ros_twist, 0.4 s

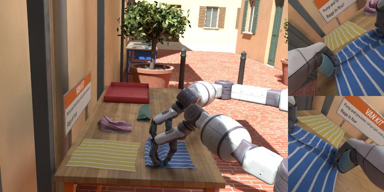R 862 -156 870, 4 0 -100, 100 1 4, 0, tips 22 50 151, 30 70 153, 6 71 153. L 862 80 869, 4 1 -100, -100 0 -4, 5, tips 22 -48 151, 30 -72 152, 6 -76 153. Base. Camera 963 1219 1459, -1 -97 -26, -100 -1 4

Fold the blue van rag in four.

right_twist: {linear: {x: 0.003, y: 0.002, z: -0.003}, angular: {x: 0.00, y: -0.03, z: 0.00}}
right_gripper: {position: 0.000}
right_thumb: {thumb_x: 0.000, thumb_y: 0.000, thumb_z: 0.000}
right_index: {index_x: 0.000, index_y: 0.000, index_z: 0.000}
right_middle: {middle_x: 0.000, middle_y: 0.000, middle_z: 0.000}
left_twist: {linear: {x: 0.001, y: 0.000, z: -0.002}, angular: {x: 0.00, y: -0.03, z: 0.00}}
left_gripper: {position: 0.002}
left_thumb: {thumb_x: 0.000, thumb_y: -0.001, thumb_z: -0.003}
left_index: {index_x: 0.000, index_y: 0.005, index_z: 0.000}
left_middle: {middle_x: 0.000, middle_y: 0.005, middle_z: 0.001}
cmd_vel: {linear: {x: 0.000, y: 0.000}, angular: {z: 0.000}}
